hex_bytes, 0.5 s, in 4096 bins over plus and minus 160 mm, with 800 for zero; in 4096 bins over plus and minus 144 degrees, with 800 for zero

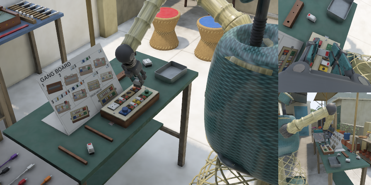R -20 960 1453, 25 86 45, 87 0 -49, 40. Base. Camera 1905, -1 59 81, 100 2 0

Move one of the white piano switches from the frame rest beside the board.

AAEAD8BE17DC807845B94800800800
